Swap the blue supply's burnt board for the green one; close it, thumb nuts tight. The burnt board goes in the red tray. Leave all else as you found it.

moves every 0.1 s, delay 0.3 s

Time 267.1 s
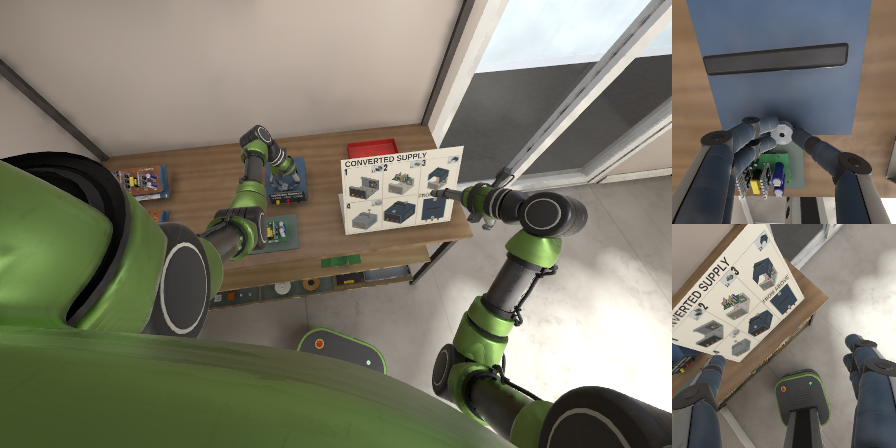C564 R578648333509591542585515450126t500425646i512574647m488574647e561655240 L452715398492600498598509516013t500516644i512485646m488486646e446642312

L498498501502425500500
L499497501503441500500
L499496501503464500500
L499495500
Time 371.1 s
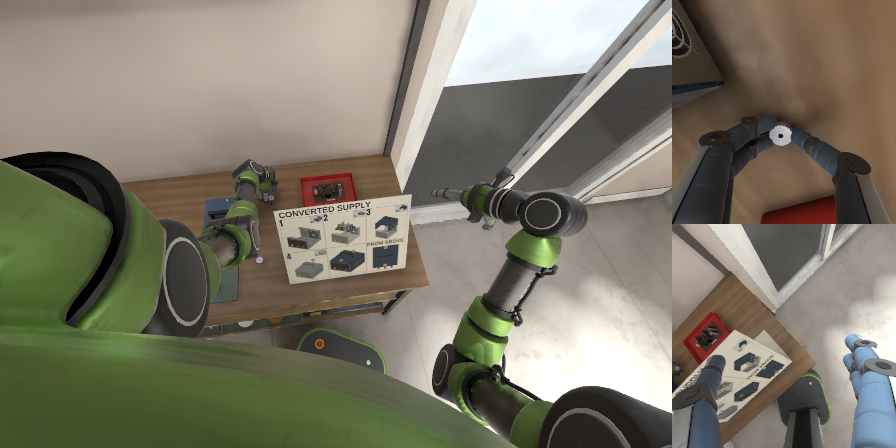C564 R578648333509591541585514450126t500425646i512574647m488574647e562655240 L434736401498600496538504592014t500515644i512484646m488483646e442643308

L481448490500492500500
L469452484500486499500
L457459479500481500500
L450464476500478500500
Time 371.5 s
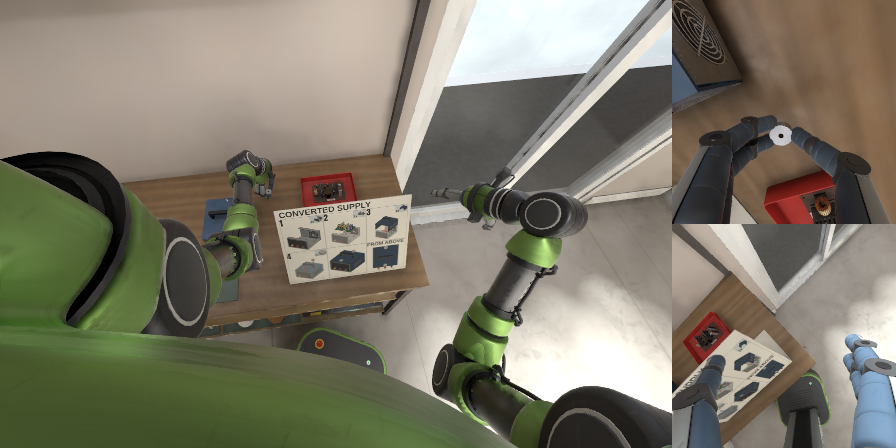C564 R578648333509591542585514450126t500425646i512574647m488574647e562655240 L432722400499600497537503593014t500515644i512484646m488483646e443647301

L447468474499477500500
L446469475499477500500
L447471475499477500500
L451476477500479500500
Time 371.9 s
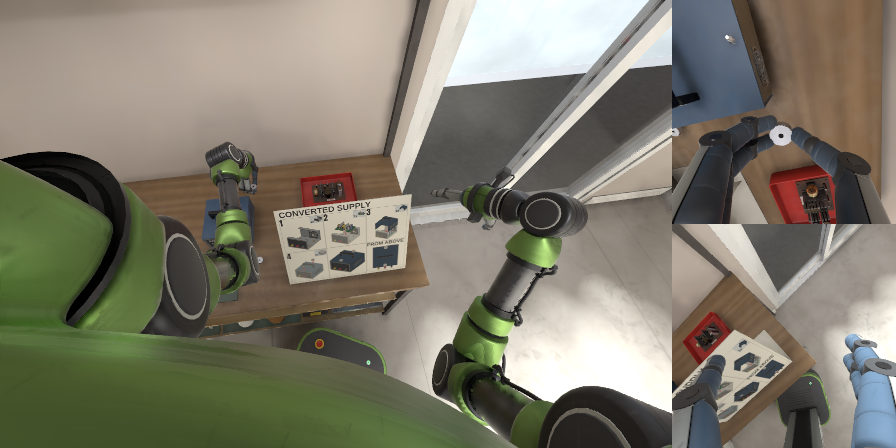C564 R578648333509591542585514450126t500425646i512574647m488574647e562655240 L418708394500600497516503599014t500515644i512484646m488483646e440650294

L465492483500484501500
L480508489
L492515495
L497514497
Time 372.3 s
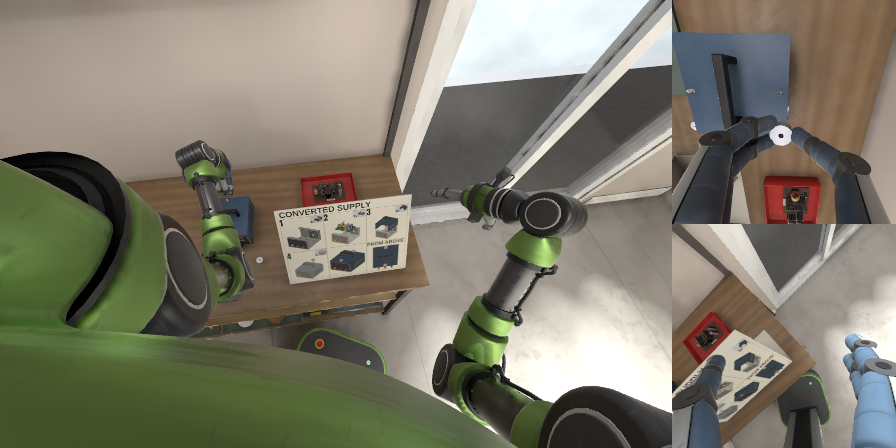C564 R578648333509591542585514450126t500425646i512574647m488574647e562655240 L401700387501600497491503600014t500515644i512484646m488483646e437650291

L499509499
L500505498
hold
hold
